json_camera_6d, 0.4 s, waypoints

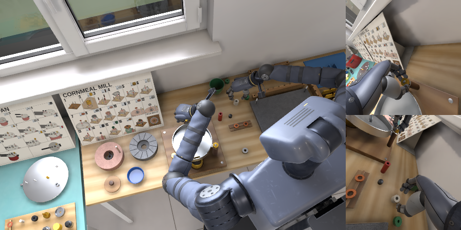R 320 -87 1440, 9 47 88, -99 -7 14, 35, tips 15 22 124, 24 72 125, 6 72 125, -10 40 66, -21 39 60. L 62 14 1338, 9 47 88, 87 39 -30, 15, tips 16 -33 123, 24 -63 124, 5 -63 124, -10 -40 63, -21 -39 57. Base. Camera 1307, -9 -47 -88
{"right": {"position": [0.320, -0.087, 1.440], "rotation": [-0.128, 0.879, -0.460, -0.988, -0.070, 0.141], "gripper": 0.035, "thumb": [0.015, 0.022, 0.124], "index": [0.024, 0.072, 0.125], "middle": [0.006, 0.072, 0.125], "ring": [-0.010, 0.040, 0.066], "little": [-0.021, 0.039, 0.060]}, "left": {"position": [0.062, 0.014, 1.338], "rotation": [0.485, -0.791, 0.373, 0.870, 0.393, -0.298], "gripper": 0.015, "thumb": [0.016, -0.033, 0.123], "index": [0.024, -0.063, 0.124], "middle": [0.005, -0.063, 0.124], "ring": [-0.010, -0.040, 0.063], "little": [-0.021, -0.039, 0.057]}, "base": [0.000, 0.000, 0.000]}

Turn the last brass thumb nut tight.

{"right": {"position": [0.320, -0.087, 1.439], "rotation": [-0.128, 0.879, -0.459, -0.987, -0.070, 0.141], "gripper": 0.035, "thumb": [0.015, 0.022, 0.124], "index": [0.024, 0.072, 0.125], "middle": [0.006, 0.072, 0.125], "ring": [-0.010, 0.041, 0.066], "little": [-0.021, 0.039, 0.060]}, "left": {"position": [0.059, 0.015, 1.338], "rotation": [0.914, -0.388, 0.114, 0.394, 0.789, -0.472], "gripper": 0.000, "thumb": [0.020, -0.068, 0.105], "index": [0.021, -0.042, 0.117], "middle": [0.005, -0.046, 0.115], "ring": [-0.010, -0.040, 0.060], "little": [-0.021, -0.039, 0.055]}, "base": [0.000, 0.000, 0.000]}
